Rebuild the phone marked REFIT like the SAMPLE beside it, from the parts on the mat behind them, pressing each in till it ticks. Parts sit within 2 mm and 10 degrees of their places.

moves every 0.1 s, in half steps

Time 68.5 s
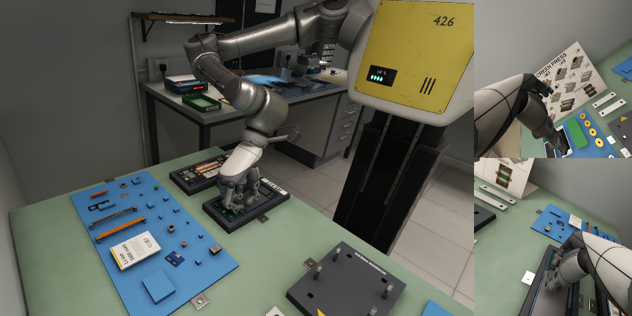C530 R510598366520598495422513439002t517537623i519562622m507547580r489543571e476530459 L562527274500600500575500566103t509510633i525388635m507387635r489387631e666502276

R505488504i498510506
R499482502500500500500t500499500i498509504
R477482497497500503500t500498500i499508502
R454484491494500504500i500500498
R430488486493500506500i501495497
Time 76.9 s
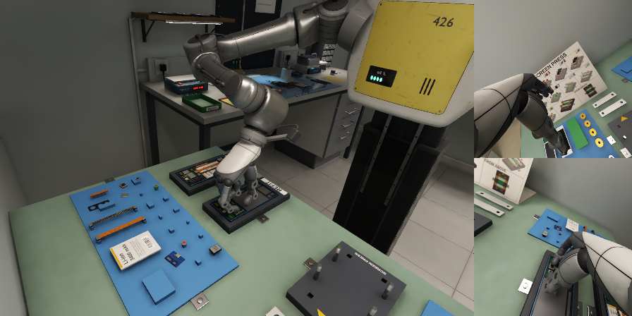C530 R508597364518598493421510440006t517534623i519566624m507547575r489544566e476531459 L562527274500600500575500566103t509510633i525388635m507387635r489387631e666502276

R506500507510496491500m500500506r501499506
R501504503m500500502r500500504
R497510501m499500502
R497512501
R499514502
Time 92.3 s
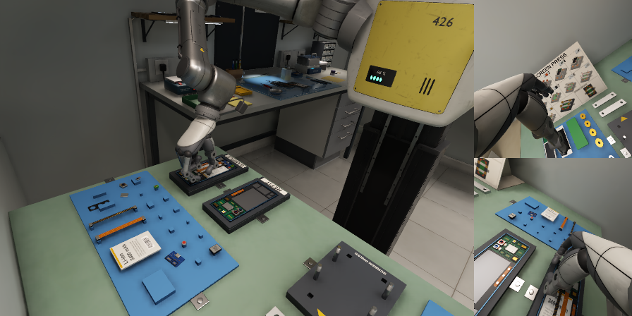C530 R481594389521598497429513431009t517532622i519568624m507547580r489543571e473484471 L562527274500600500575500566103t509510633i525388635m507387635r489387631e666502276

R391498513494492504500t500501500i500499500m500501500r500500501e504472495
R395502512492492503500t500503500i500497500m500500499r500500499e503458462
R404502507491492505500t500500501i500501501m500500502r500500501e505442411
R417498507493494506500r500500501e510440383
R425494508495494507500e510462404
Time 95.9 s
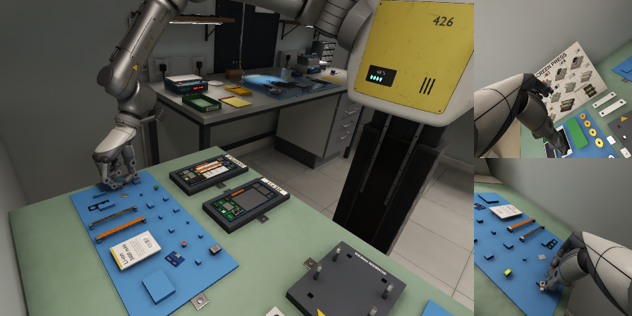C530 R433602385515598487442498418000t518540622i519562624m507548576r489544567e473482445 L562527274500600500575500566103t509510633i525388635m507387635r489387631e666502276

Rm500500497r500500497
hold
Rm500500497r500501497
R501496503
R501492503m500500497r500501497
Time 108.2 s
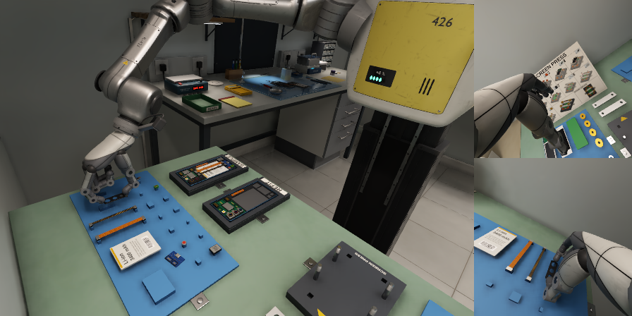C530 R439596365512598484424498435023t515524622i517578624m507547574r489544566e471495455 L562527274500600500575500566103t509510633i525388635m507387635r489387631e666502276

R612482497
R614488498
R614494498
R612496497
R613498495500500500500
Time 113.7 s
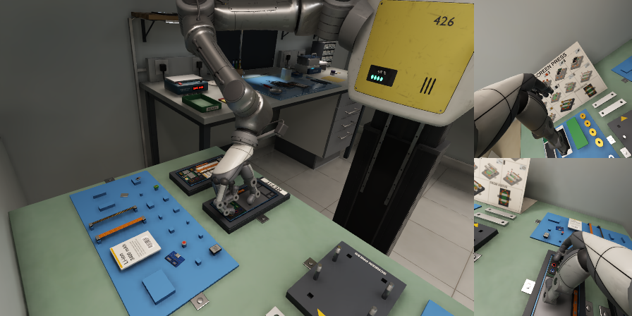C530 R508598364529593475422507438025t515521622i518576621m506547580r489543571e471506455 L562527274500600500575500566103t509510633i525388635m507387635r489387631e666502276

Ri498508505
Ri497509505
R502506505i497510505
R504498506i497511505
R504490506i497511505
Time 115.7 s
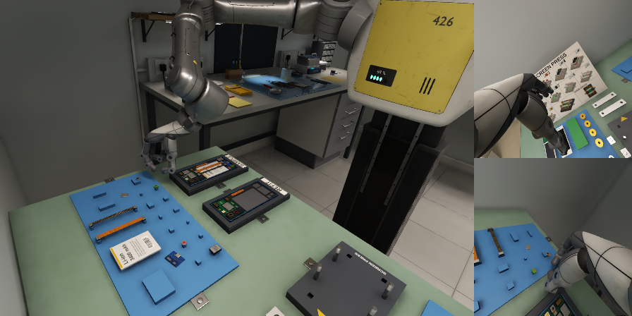C530 R453595393492598481405498531003t518537621i518565623m507547578r489544569e471501468 L562527274500600500575500566103t509510633i525388635m507387635r489387631e666502276

R472502516504514502500t500499500i500499500m500500502r500500502
R483502510503510503500t500501500i500498500m500500501r500500501
R493500506t500499501i500501501m500500502r500500503
Rt500499501m500500502
R502498501
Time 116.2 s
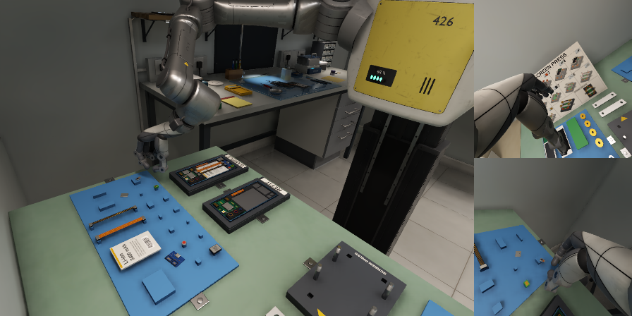C530 R448596396489598483408496538003t517537622i519565624m507547579r489544571e471501467 L562527274500600500575500566103t509510633i525388635m507387635r489387631e666502276

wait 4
R503498499
hold
R502498501
hold
hold
R485502494
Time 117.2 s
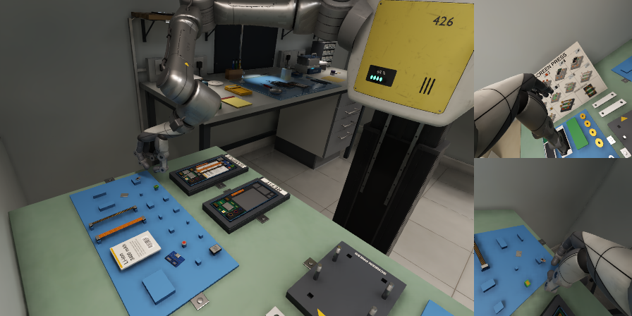C530 R449596395489598483408496538003t517537622i519565624m507547580r489544572e471501467 L562527274500600500575500566103t509510633i525388635m507387635r489387631e666502276

R469508485498502499500
R461512479499504497500
R462512482
R477512488500502500500
R493512497
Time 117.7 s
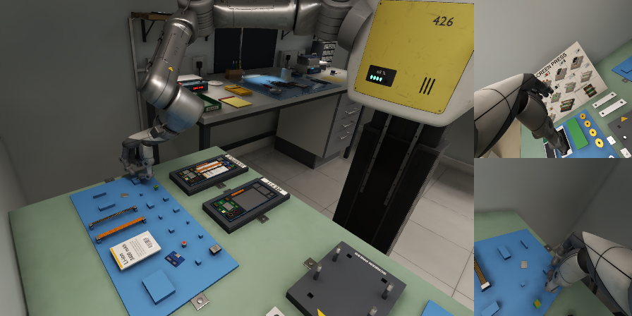C530 R440599391490598484408497540003t517537622i519565624m507547580r489544572e471504462 L561527274500600500575500566103t509510633i525388635m507387635r489387631e666502276

R501508503
hold
R502500501
Rt500502500i500498500
Rt501505500i500495500
Rt501505500
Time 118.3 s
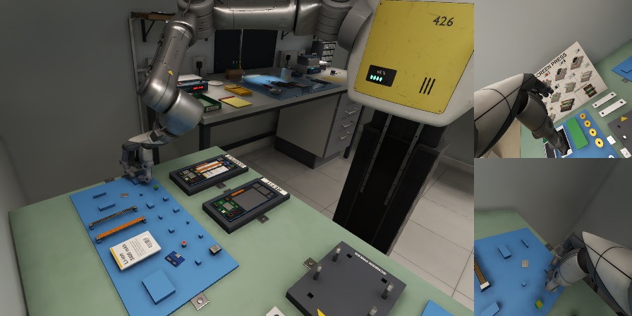C530 R440601391490598483409497540000t518539622i519564624m507547580r489544572e471505462 L562527274500600500575500566103t509510633i525388635m507387635r489387631e666502276

Rt501505500i501495500
Rt501505500i501495500
Rt501504500i501495500
Rt500502499i500498498
Rt501505497i501495496m500500498r500500498
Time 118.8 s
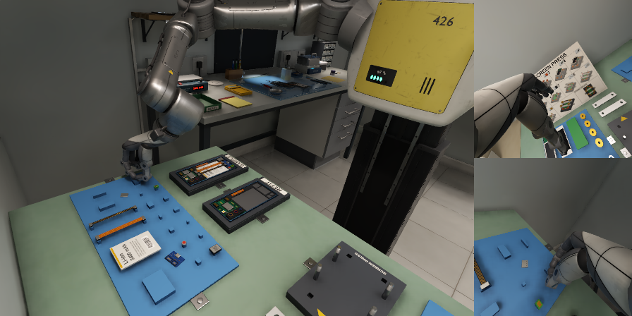C530 R440600391489598483409497540000t518543623i519560625m507547580r489544572e471505462 L562527274500600500575500566103t509510633i525388635m507387635r489387631e666502276

Rt501506497i501494496m500500496r500500497
Rr500500497
Rm500500497r500500497
Rm500500497r500500497
R501492503m500500497r500500497
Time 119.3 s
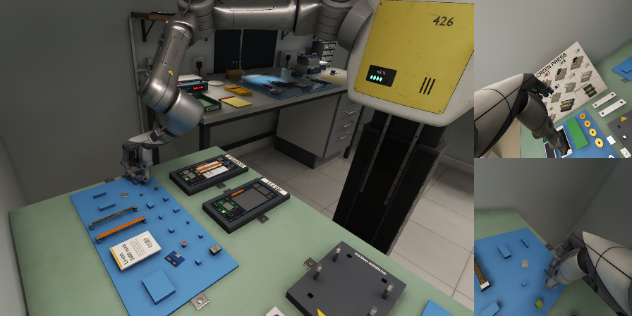C530 R440600391490598483409497540000t518542623i520560624m507547575r489544567e471505462 L562527274500600500575500566103t509510633i525388635m507387635r489387631e666502276

R504484500m500500497r500500497
R521476491500508500500m500500497r500501497
R544474482500518500500
R567476469500522500500m500500497r500501497
R582480460500522500500
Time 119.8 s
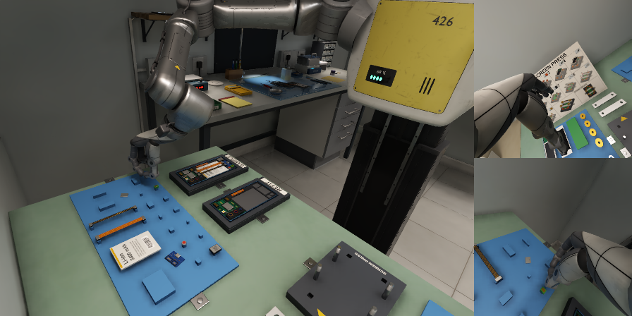C530 R448595387488598484413497549000t518542623i520560624m507547571r489545563e471504457 L562527274500600500575500566103t509510633i525388635m507387635r489387631e666502276

R591486458500520500500
R593492459502520501500m500501498r500501499
R594494457502522501500
R594498457500522500500
R596502458500522500500e523518408
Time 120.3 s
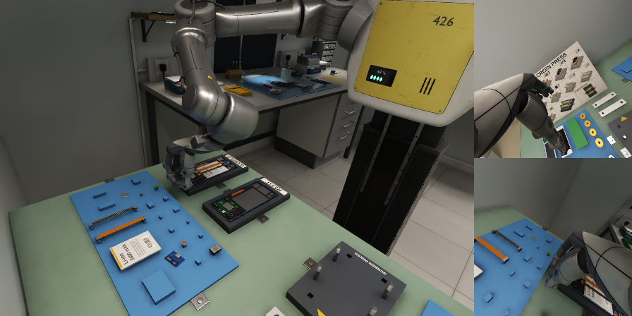C530 R472593376484598487424497565000t518542623i520560624m507548568r489546561e474510438 L562527274500600500575500566103t509510633i525388635m507387635r489387631e666502276

R593504459501522498500e528492397
R588506461501522498500e532482397
R577508465500520500500e538490405
R558510475500518500500e533492427
R539508484501516498500e527492446
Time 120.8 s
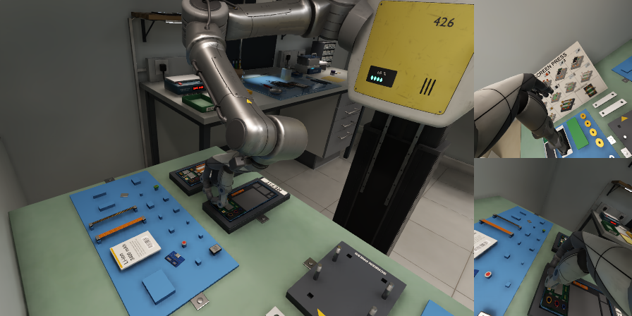C530 R493595366482598490438496578000t518542623i520560624m507548568r489546561e482508414 L562527274500600500575500566103t509510633i525388635m507387635r489387631e666502276

R521506491499512497500e519494465
R512502496499508497500e511492479
R504500500
R504498502500500500500
R501498503
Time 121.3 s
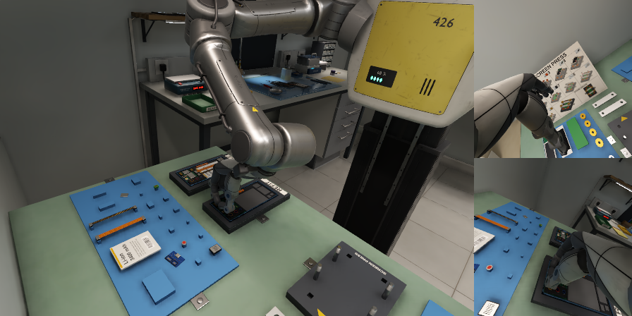C530 R496596364482598491443497582000t518542623i520560624m507548568r489546561e484506409 L562527274500600500575500566103t509510633i525388635m507387635r489387631e666502276

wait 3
R498500504
hold
hold
R500498504
hold
hold
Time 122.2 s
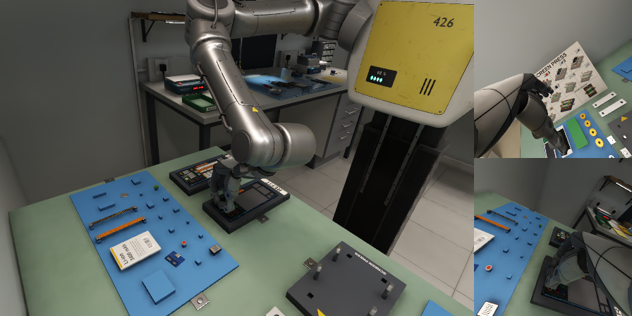C530 R496597365482598491443497582000t518542623i520560624m507548568r489546561e484506410 L562527274500600500575500566103t509510633i525388635m507387635r489387631e666502276

R499504502
R501510503
R501510503
R501506503
hold
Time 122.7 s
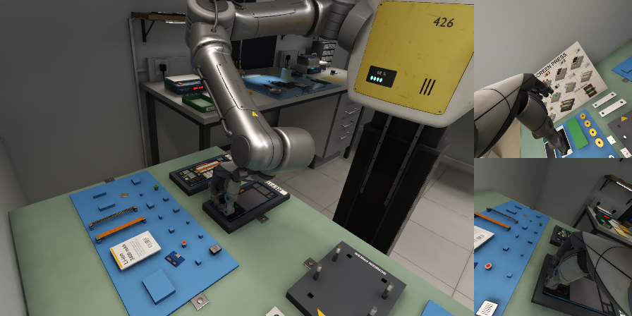C530 R496599365482598491443497582000t518542623i520560624m507548568r489546561e484508409 L562527274500600500575500566103t509510633i525388635m507387635r489387631e666502276

Rt501505498i501495498m500501500
Rt500502499i500498499m500501500
Rt500499500i500501500m500499500
Rm500499500
Rt500498500i500502500
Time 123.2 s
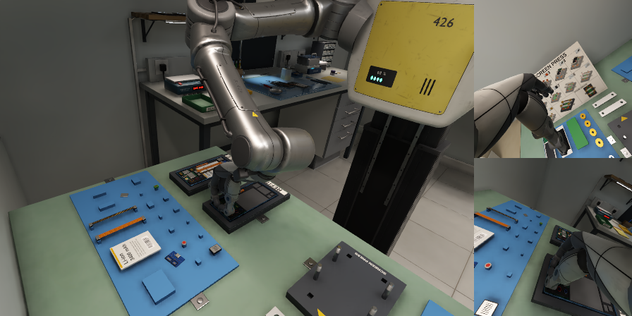C530 R496599365482598491443497582000t518542622i520561624m507548568r489546561e484508409 L562527274500600500575500566103t509510633i525388635m507387635r489387631e666502276

Rt499496500i499503500m500499504r500499503
Rt499495500i499504500m500499506r500499506
Rm500501508r500499506
Rm500500507r500499506
Rm500500505r500499505
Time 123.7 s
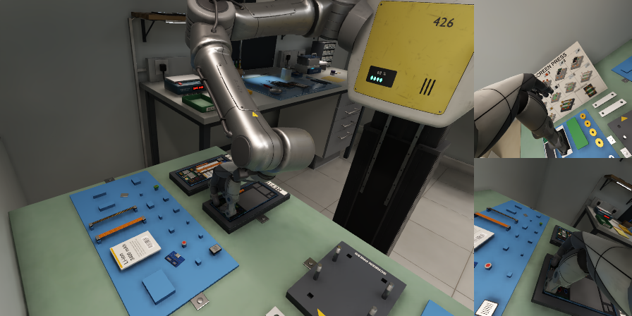C530 R496599365482598491443497582003t517537623i519565624m507547576r489544568e484508409 L562527274500600500575500566103t509510633i525388635m507387635r489387631e666502276

Rm500499503
Rm500500502
hold
hold
R498492504
R501488503499500497500
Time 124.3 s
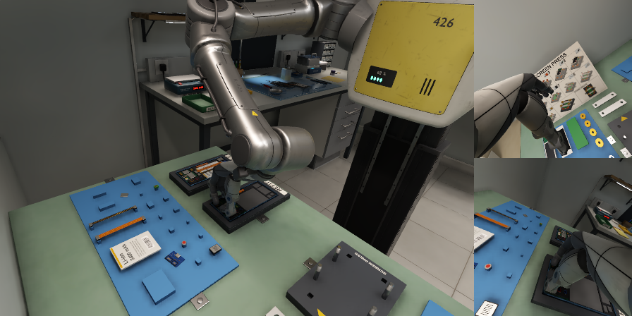C530 R496598365482598491443497582003t517537623i519565624m507547580r489544571e484507409 L562527274500600500575500566103t509510633i525388635m507387635r489387631e666502276

R504488500489496489500
R507494499478492480500
R506496496474490474500
R506498496476490475500
R504500500484494482500
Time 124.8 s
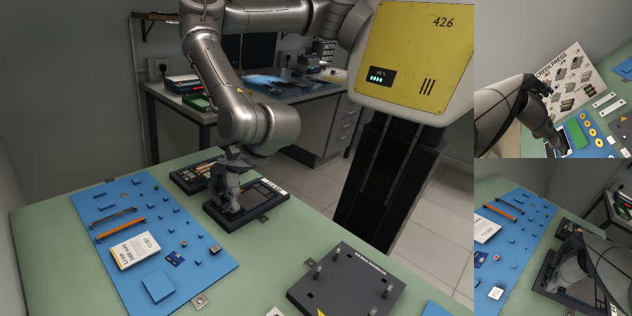C530 R498597363501596473439522576003t517537623i519565624m507547580r489544571e479505420 L562527274500600500575500566103t509510633i525388635m507387635r489387631e666502276

R503504503
R498508504
R498512506
R498514506
R498516504
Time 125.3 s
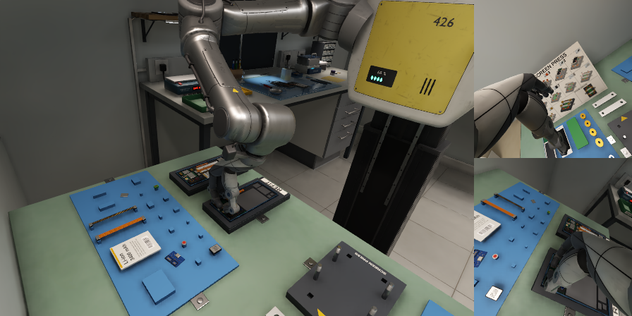C530 R498599363502596472439524576001t517537623i519562621m507547580r489544571e478506423 L562527274500600500575500566103t509510633i525388635m507387635r489387631e666502276

R501514503
R501512503i498505504
Ri498507505
R502510501
Ri498509506
R502514501i497510507
R502516501i497511507
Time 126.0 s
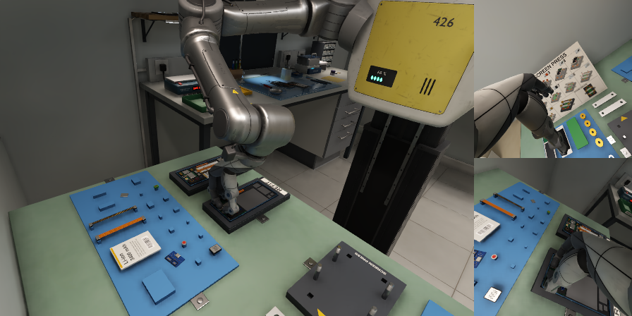C530 R498599364502596472439523576001t517537623i520560621m507547580r489544571e478507423 L562527274500600500575500566103t509510633i525388635m507387635r489387631e666502276

R502518501i497512507
Ri497514508
Ri497515508
Ri496516509
Ri496517509
R501520503i496518509
R501524503i496519509
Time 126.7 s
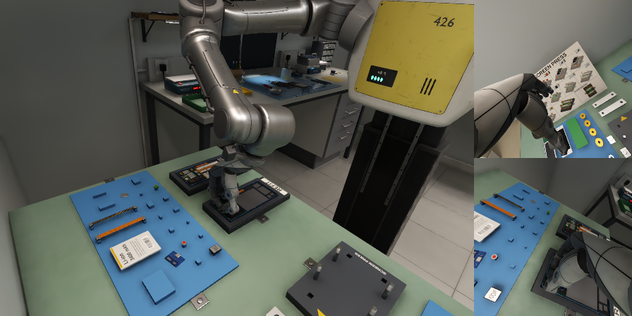C530 R498599364502596472439523576001t517537623i519560621m507547580r489544571e478507423 L562527274500600500575500566103t509510633i525388635m507387635r489387631e666502276

Ri496520509
hold
Ri496521509
Ri495522509
R501526503i495523509
R499528502
R499530502i495524509
R499530502
Ri495526510
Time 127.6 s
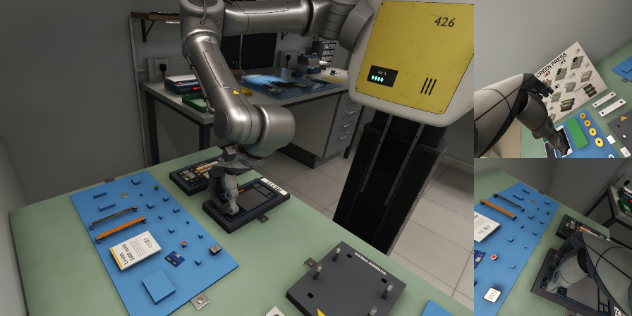C530 R498599364502596472439523576000t517537623i520560620m507547580r489544571e478507423 L562527274500600500575500566103t509510633i525388635m507387635r489387631e666502276

hold
Ri495527510
R501526503i495528510
R502514501i495529510
R503500499
R502500501i495528509
R497508507
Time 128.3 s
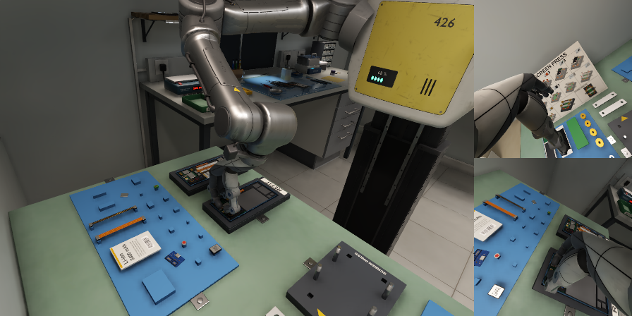C530 R498598363502596472439523576005t517537623i518568624m507547580r489544571e478506423 L562527274500600500575500566103t509510633i525388635m507387635r489387631e666502276

R496526509i496520505
R495540511
R497540507i496519506
Ri496521509
Ri495522510
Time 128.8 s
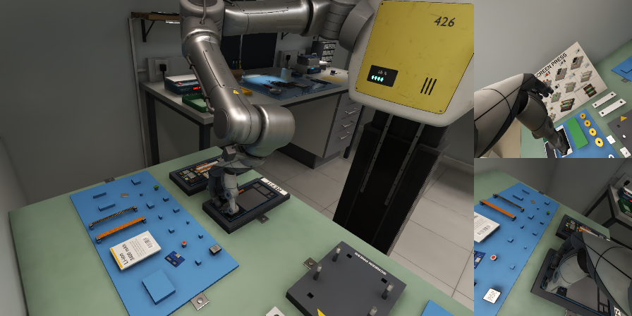C530 R497599364501596472439523576003t517537623i519564620m507547580r489544571e478507423 L562527275500600500575500566103t509510633i525388635m507387635r489387631e666502276

Ri495522510
R502528501i495521510
R503514499
R506498496
R505488498i496520508
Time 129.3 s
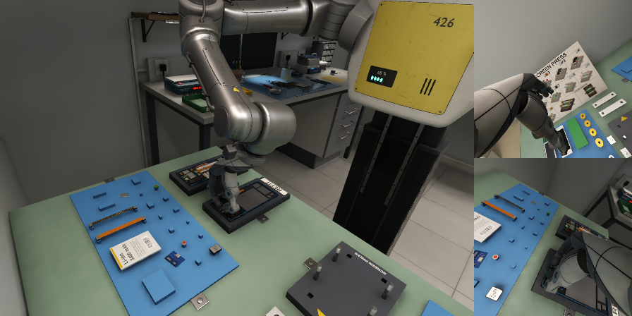C530 R498597363502596472439523576005t517537623i518568625m507547580r489544571e478506423 L562527274500600500575500566103t509510633i525388635m507387635r489387631e666502276

R501482498500500500500t500498500i497520506
R480484490503500503500t499494500i497519502
R459486474506500507500t498491500i498513498
R434490455507498509500t498489500i500505496
R421494445509498510500t498489500i501496496
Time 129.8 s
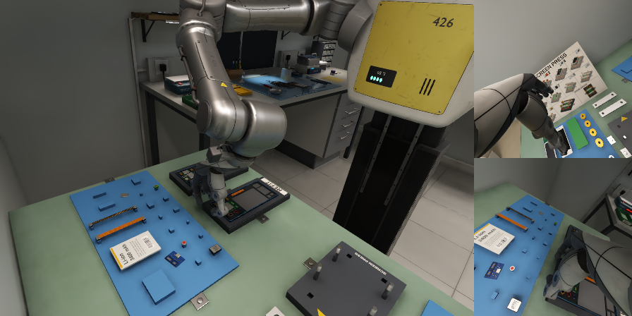C530 R488594356498597477437516576026t516526623i515589626m507547580r489544571e479503419 L562527274500600500575500566103t509510633i525388635m507387635r489387631e666502276

R416496441508500512500t498489501i501496498
R414496440506500511500t498491503i501499502
R418498442506498511500
R424500449508498512500t499497502
R441502460506500511500
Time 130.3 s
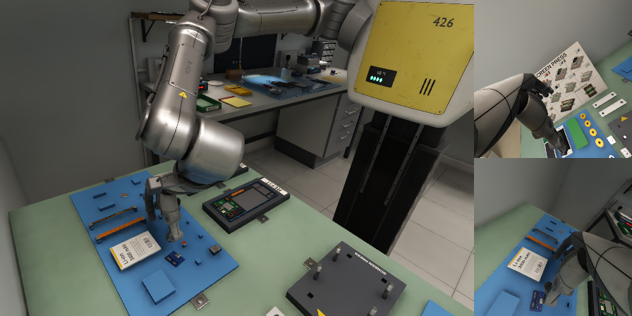C530 R466594341489598486436504577035t514515626i516587627m507547580r489544571e486505406 L562527274500600500575500566103t509510633i525388635m507387635r489387631e666502276

R458502471504500510500
R473502482503498508500
R485500489
R493500497
R497500501499500502500
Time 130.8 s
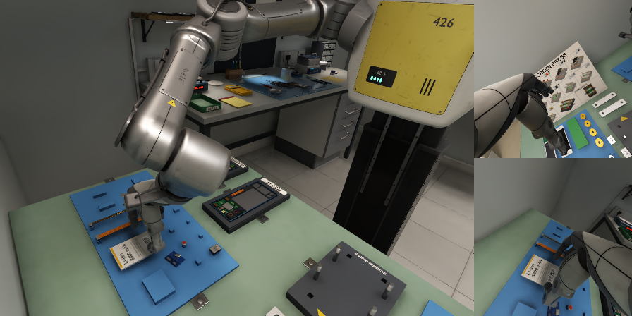C530 R460595337486598488435500576036t514515626i516587627m507547580r489544571e490508400 L562527274500600500575500566103t509510633i525388635m507387635r489387631e666502276

hold
R501498503
R499500502
R487510490
R476520479
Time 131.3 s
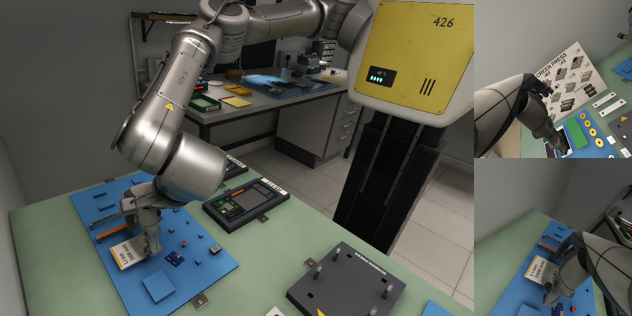C530 R459597335485598488436500577036t514515626i516587627m507547580r489544571e491509399 L562527274500600500575500566103t509510633i525388635m507387635r489387631e666502276

R483520484
R495516496
R501508503
R500504504
hold
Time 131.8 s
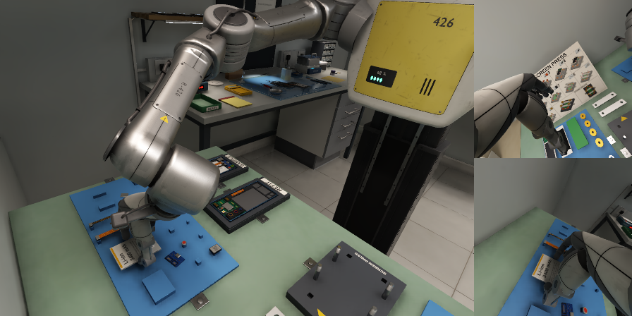C530 R457600334485598488436500576036t514515626i516587627m507547580r489544571e494512396 L562527274500600500575500566103t509510633i525388635m507387635r489387631e666502276

hold
Rt501502498i500498498
Rt501505496i500495496
Ri500495497
Rt500501499i500499500
Rt499500503i500498501
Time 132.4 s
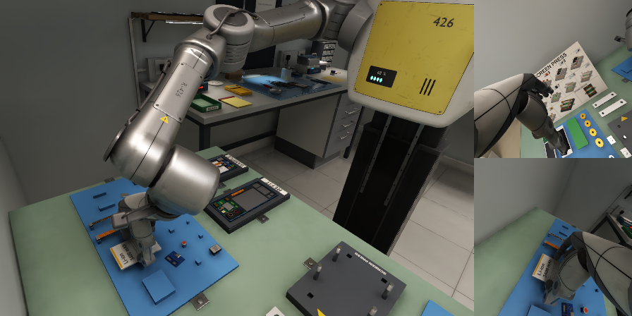C530 R457600333485598488436500576031t514518623i516583624m507547580r489544571e494513396 L562527274500600500575500566103t509510633i525388635m507387635r489387631e666502276

Rt500504503i501494500m500500497r500500497
Rt500506500i501493498
Rt500504499i501495498m500500496r500500497
Rt500504499m500500497r500500497
Rt500505499i500494498m500500497r500500497
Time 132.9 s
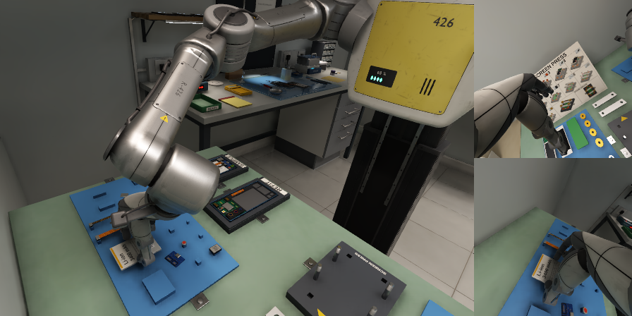C530 R457600334485598488436500576030t514518624i517582624m507547575r489544567e494512396 L562527274500600500575500566103t509510633i525388635m507387635r489387631e666502276

Rt500506499m500500497r500500497
R501498503t500507499i501492498m500500497r500501497
R501492503t500508499m500500497r500501497
R504486506
R520478519499502502500t500508499m500501497r500501498
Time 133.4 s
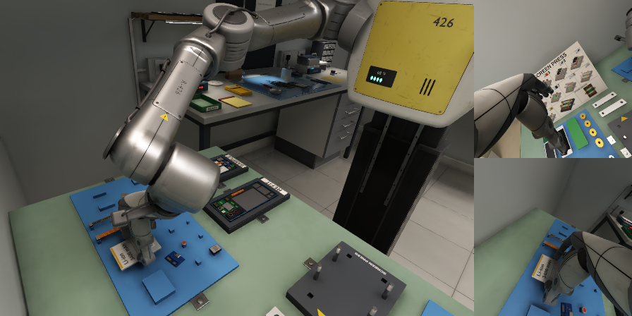C530 R457599334485598488436500576030t514518624i516582624m507547571r489545562e494512397 L562527274500600500575500566103t509510633i525388635m507387635r489387631e666502276

R543476537
R566478554498500499500
R581482564t500508499m500501499r499501499
R589486572498500499500
R593492574
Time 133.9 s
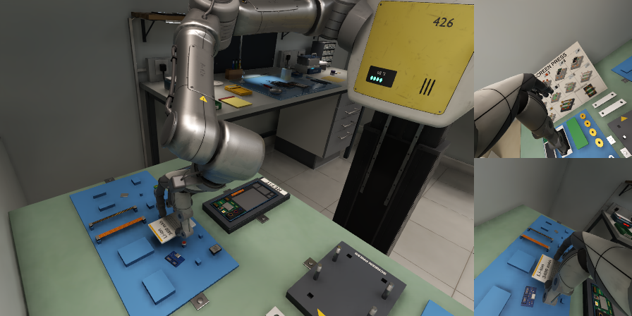C530 R474594347484598485436501576031t514518625i517582624m507549568r489546561e485503407 L562527274500600500575500566103t509510633i525388635m507387635r489387631e666502276

R595496574
R595498574
R593502574499502497500
R592504571
R588506569
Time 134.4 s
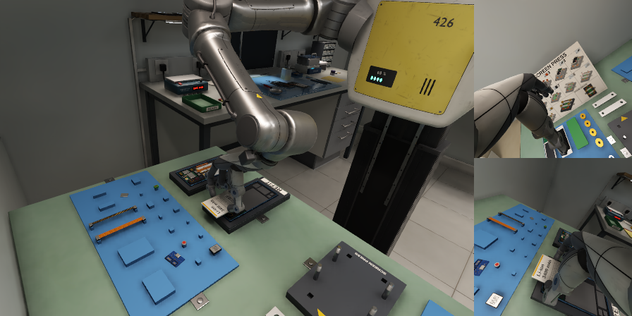C530 R499594365484597484436503577031t514518625i517582624m507549568r488546560e482503412 L562527274500600500575500566103t509510633i525388635m507387635r489387631e666502276

R580508564501500498500e506512492
R560510549e510498482
R541508532e510496482
R525504519501500498500e506502490
R514502512
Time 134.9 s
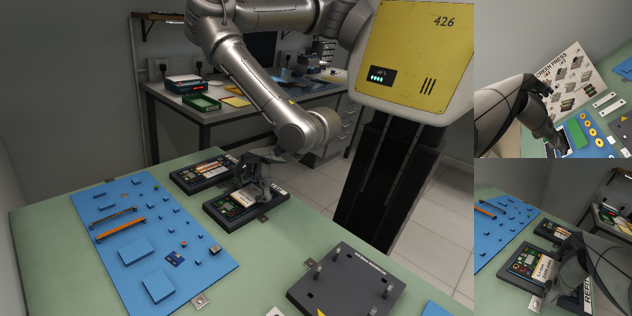C530 R513596376485597483436503576031t514518625i517582624m507549568r488546560e484503409 L562527274500600500575500566103t509510633i525388635m507387635r489387631e666502276

R505502509
R502500505
hold
hold
R501502503498500504500
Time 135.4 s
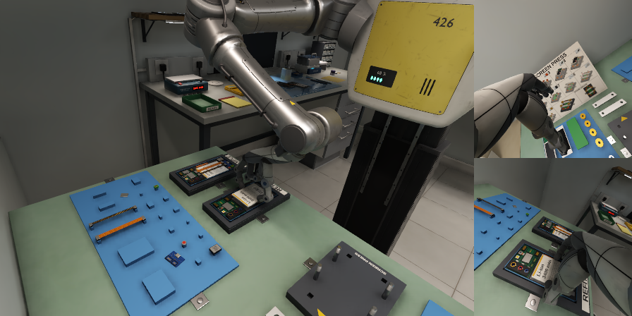C530 R513596376485597483436503577031t514518625i517582624m507549568r488546560e484504409 L562527274500600500575500566103t509510633i525388635m507387635r489387631e666502276

R501504503498500506500
R501506503
R501506503499500502500t500508498
R498506504
R498504504
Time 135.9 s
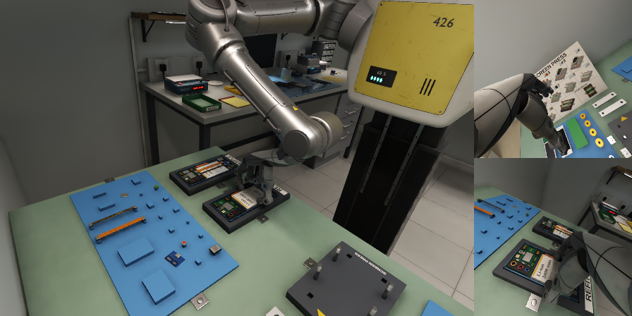C530 R513598376483597483436502577031t514518624i517582624m507549568r488546560e485505408 L562527274500600500575500566103t509510633i525388635m507387635r489387631e666502276

hold
R501500503t500506499i500494499
Rt500502500i500498500
Rt500500501i500501500
Rt500499501i500501501
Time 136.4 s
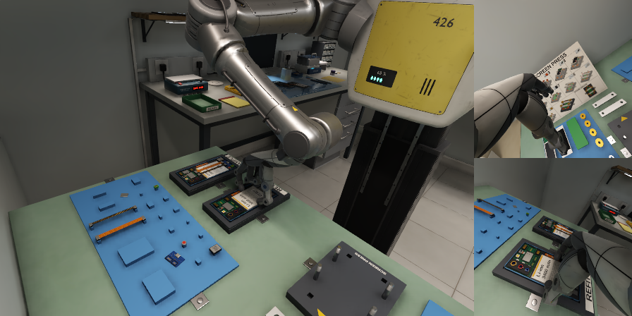C530 R513598376483597482436502577032t514518625i516582624m507549568r488546560e485506408 L562527274500600500575500566103t509510633i525388635m507387635r489387631e666502276

Rt500499502i500502502
Rt500499501i500502502
Rt499498502
Rt499497502i500501501
hold
Rt499496501
hold
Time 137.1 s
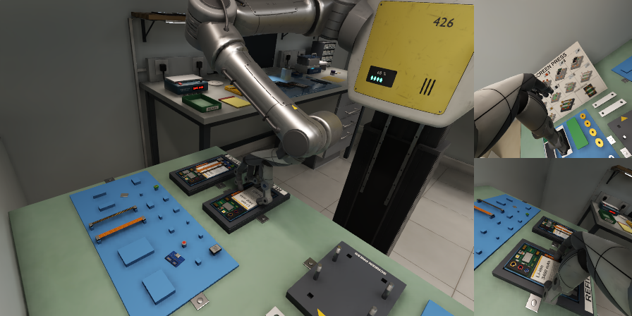C530 R513598377483597482436503577033t514518627i516585627m507549568r488546560e485505409 L562527274500600500575500566103t509510633i525388635m507387635r489387631e666502276

Rt499495500
Rt499494500
Rt499492500
R502498501t498492500
R503492499t498491500
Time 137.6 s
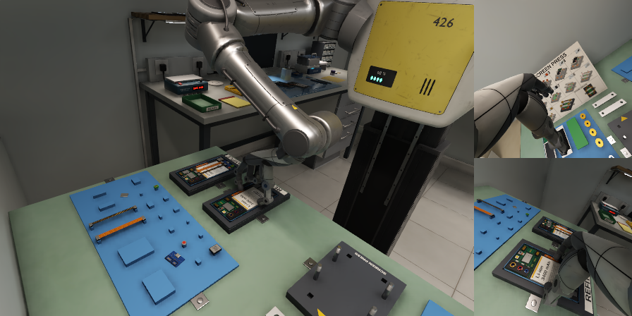C530 R513597376483597482436502577037t513514626i516585627m507549568r488546560e485505409 L562527274500600500575500566103t509510633i525388635m507387635r489387631e666502276

R511488489494500489500
R520486482488500478500t500501500i500501500m500499503r500499503
R526488478484500472500t501506500m500499506r500499506
R524490478484500472500m500500506
R514496486491502481500m500500507r501499506
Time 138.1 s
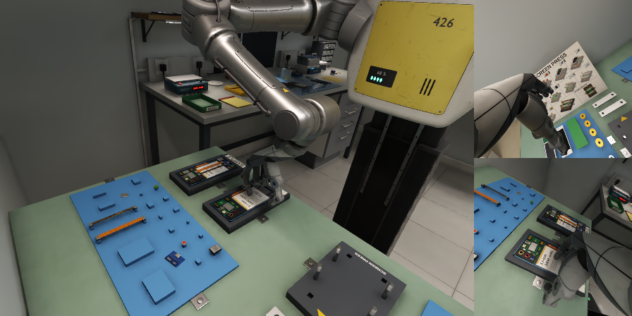C530 R519595370502596472438523575036t513514626i516586627m507548574r488545566e481504414 L562527274500600500575500566103t509510633i525388635m507387635r489387631e666502276

R505502498i500501501m500500506r501499505
R498510504498500499500m500499505r501498504
R495516507r500499502
R497518507i500501500
R498522504i500503501
